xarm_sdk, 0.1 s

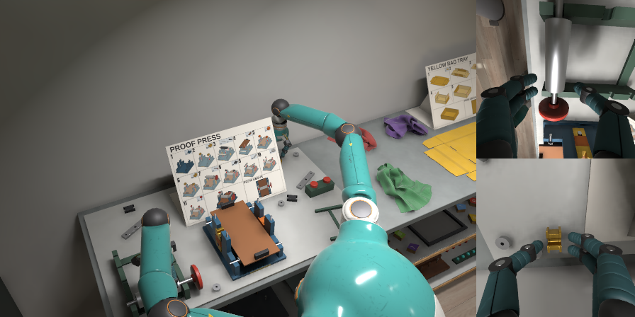R 508 -596 50, 1 0 -100, 60 80 1, 38, tips 0 -28 145, 12 27 147, -12 27 147. L 538 158 116, 0 0 -100, 81 -59 0, 57, tips 0 38 145, 12 -36 146, -12 -36 146. Base. Camera -9 739 1177, 36 -69 -63, -89 -46 0
right.set_servo_cartesian([508.3, -596.4, 49.7, 179.7, 0.1, 143.4])
right.set_gripper_position(258)
right.move_thumb(0.0, -28.5, 145.4)
right.move_index(11.5, 27.1, 146.5)
right.move_middle(-11.5, 26.8, 146.8)
left.set_servo_cartesian([537.7, 158.2, 116.2, -179.9, 0.1, 53.9])
left.set_gripper_position(382)
left.move_thumb(0.0, 37.5, 145.2)
left.move_index(11.5, -36.4, 146.1)
left.move_middle(-11.5, -36.2, 146.1)
base.move(0.0, 0.0, 0.0)

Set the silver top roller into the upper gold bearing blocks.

right.set_servo_cartesian([508.5, -597.8, 26.7, 179.6, -0.1, 143.2])
right.set_gripper_position(100)
right.move_thumb(0.0, -17.0, 145.4)
right.move_index(11.5, 15.7, 146.5)
right.move_middle(-11.5, 13.8, 146.9)
left.set_servo_cartesian([537.8, 157.8, 116.5, -179.9, 0.1, 53.9])
left.set_gripper_position(386)
left.move_thumb(0.0, 37.8, 145.2)
left.move_index(11.5, -36.7, 146.2)
left.move_middle(-11.5, -36.5, 146.1)
base.move(0.1, 0.1, 0.0)
